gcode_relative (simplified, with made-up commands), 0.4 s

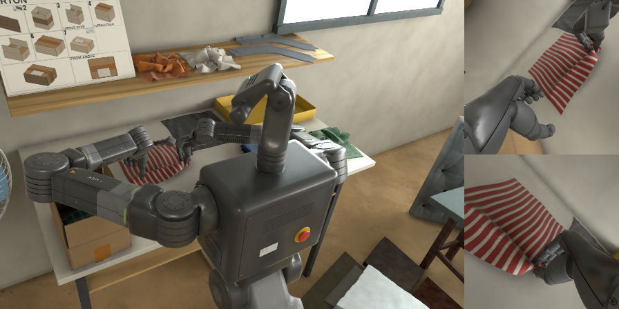R 597 -88 834, 1 0 -100, 98 18 1, 0, tips 14 35 125, 21 49 125, 4 49 126, -13 47 122, -28 49 110. L 504 126 923, 0 0 -100, -98 20 0, 57, tips 15 -11 125, 21 -83 125, 4 -84 126, -13 -83 121, -28 -86 110. Base. Camera -507 483 1805, 65 -47 -60, -52 -85 10

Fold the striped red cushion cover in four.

T1 G91 G1 X-21.5 Y-7.7 Z-2.7 A-0.2 B0.2 C1.5 S0.0
T2 G91 G1 X11.1 Y-2.9 Z-27.3 A0.0 B0.0 C0.0 S57.5
